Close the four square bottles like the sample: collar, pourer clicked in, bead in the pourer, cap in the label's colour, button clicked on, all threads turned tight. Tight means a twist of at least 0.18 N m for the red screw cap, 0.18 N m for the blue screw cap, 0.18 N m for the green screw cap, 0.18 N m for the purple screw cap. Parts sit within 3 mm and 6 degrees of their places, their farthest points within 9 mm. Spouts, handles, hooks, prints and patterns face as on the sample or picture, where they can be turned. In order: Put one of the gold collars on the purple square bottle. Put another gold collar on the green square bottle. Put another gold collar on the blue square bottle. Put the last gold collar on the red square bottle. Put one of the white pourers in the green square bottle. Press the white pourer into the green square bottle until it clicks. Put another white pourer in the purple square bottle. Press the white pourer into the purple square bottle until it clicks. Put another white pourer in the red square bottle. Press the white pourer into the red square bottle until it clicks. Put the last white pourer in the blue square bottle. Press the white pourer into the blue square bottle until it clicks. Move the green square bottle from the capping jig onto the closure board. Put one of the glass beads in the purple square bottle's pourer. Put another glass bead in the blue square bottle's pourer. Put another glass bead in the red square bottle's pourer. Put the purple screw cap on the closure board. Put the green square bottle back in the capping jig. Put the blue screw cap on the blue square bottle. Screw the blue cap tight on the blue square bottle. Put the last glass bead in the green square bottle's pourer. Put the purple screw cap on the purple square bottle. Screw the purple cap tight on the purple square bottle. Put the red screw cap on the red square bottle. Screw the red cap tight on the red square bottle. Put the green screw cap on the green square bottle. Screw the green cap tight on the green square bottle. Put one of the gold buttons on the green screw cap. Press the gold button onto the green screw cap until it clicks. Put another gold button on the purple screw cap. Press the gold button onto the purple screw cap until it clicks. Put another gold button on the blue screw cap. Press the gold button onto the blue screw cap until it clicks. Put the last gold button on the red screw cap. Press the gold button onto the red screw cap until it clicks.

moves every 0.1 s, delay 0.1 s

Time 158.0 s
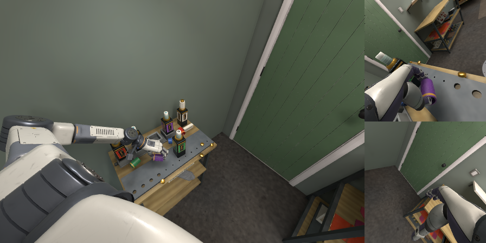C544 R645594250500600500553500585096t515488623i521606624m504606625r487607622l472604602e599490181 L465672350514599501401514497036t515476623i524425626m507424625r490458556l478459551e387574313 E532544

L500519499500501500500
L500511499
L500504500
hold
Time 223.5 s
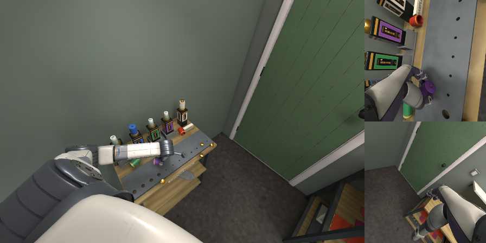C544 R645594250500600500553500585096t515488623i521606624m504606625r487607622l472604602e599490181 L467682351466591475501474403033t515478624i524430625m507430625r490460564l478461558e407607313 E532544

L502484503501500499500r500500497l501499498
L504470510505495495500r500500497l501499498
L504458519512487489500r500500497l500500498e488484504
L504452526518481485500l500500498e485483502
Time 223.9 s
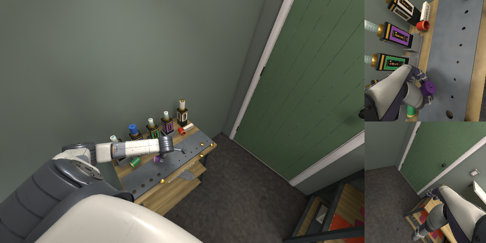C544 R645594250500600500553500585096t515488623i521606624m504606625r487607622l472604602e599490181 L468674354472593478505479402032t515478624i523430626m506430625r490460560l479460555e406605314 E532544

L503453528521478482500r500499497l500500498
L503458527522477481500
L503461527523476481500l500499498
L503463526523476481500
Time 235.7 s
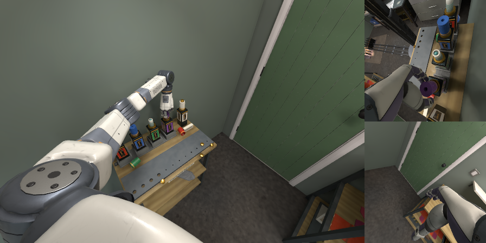C544 R645594250500600500553500585096t515488623i521606624m504606625r487607622l472604602e599490181 L473634412501593538501462593047t514486624i524423626m506423626r490458557l478459552e443581345 E532544

L503500502500450500500t501499500r500503504l500501503
L502501502500445500500i500501500m500501500r500502504l500499504
L502501503500444500500r500501505
L501500503500444500500
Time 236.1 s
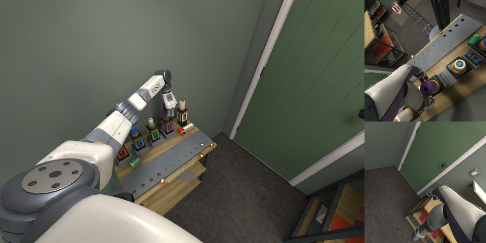C544 R645594250500600500553500585096t515488623i521606624m504606625r487607622l472604602e599490181 L473634412476593528440463570049t515485624i524421626m506422626r490460563l478460557e444582344 E532544

L501499504500445500500l500500501
L500500504500445500500e484508494
L500500504500444500500
L499500503500444500500l501501502
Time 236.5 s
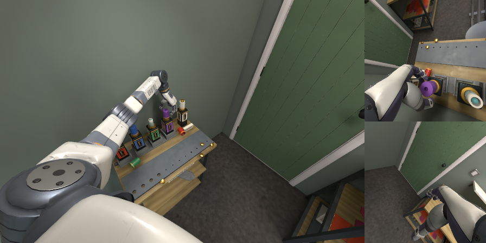C544 R645594250500600500553500585096t515488623i521606624m504606625r487607622l472604602e599490181 L473633413462593502408462506048t515485624i524421626m506422626r490460566l478460558e440585343 E532544

L498500503501444500500
L497500503501444500500l500501501
L497500502500444500500l500501500
L497500501500444500500
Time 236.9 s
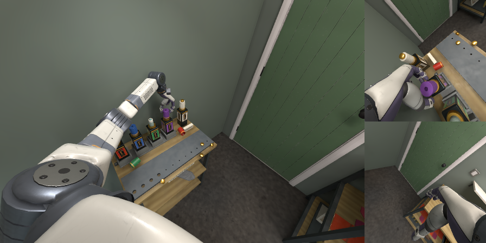C544 R645594250500600500553500585096t515488623i521606624m504606625r487607622l472604602e599490181 L472633413472593475431463438048t515485624i524421626m506422626r490460566l478461560e434590340 E532544

L497500501500444500500
L496500500500444500500
L496501499500444500500
L497500499500444500500
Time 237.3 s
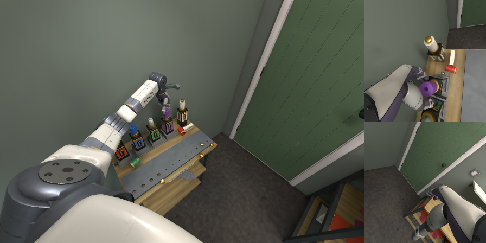C544 R645594250500600500553500585096t515488623i521606624m504606625r487607622l472604602e599490181 L472633413498593463496463407048t515485624i524421626m506422626r490460566l479461560e432593337 E532544

L498500498500444500500
L498500498500444500500
L498501497500445500500e515504501
L499500497499452500500
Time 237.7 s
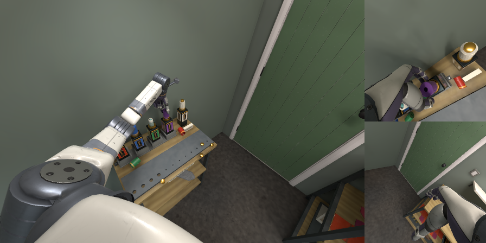C544 R645594250500600500553500585096t515488623i521606624m504606625r487607622l472604602e599490181 L472633412526593473564463433048t515485624i524421626m506422626r490460566l479461560e436597336 E532544

L499500497499461500500
L500500498500478500500
hold
L500500500500499500500
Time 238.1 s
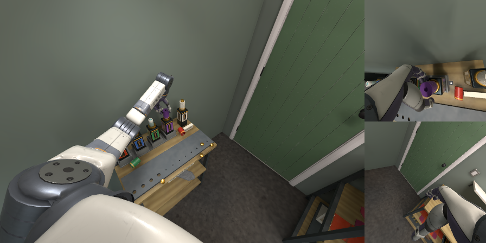C544 R645594250500600500553500585096t515488623i521606624m504606625r487607622l472604602e599490181 L472634412535593488587462468048t515485624i524421626m506422626r490460566l479461560e441598337 E532544

hold
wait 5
L500500499500501500500t500495500i500506500m500505500
hold
L500500500500502500500t500495500i500506500m500506500
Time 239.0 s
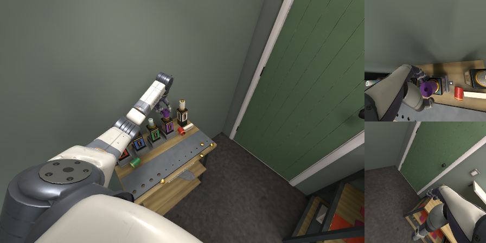C544 R645594250500600500553500585096t515488623i521606624m504606625r487607622l472604602e599490181 L472634412535593487587462468046t515484624i524423626m506423626r490460566l479461560e441598337 E532544

Lt500496500i500501500m500506500
L500500500500502500500t500501500m500506500
Lt500496499i499505499m500502499
L501501500500502500500t501484497i499510498m500507497r500499498l500499498
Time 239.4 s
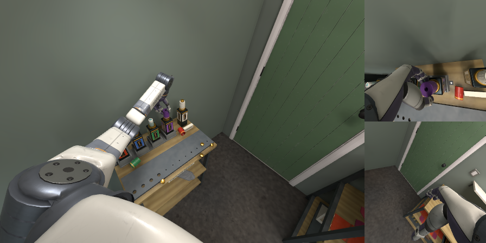C544 R645594250500600500553500585096t515488623i521606624m504606625r487607622l472604602e599490181 L472634412535593486586463466038t515481625i524426626m506429626r490460566l479461560e441598337 E532544

L501500501500504500500t501477495i499512498m500510496r500500497l501500497
L501500501500516500500r500500497l501499497
L501500502500529500500t502476494i499513497m499512496r500500497l501499497
L501501503500543500500t502474492i498515496m499514495r500500497
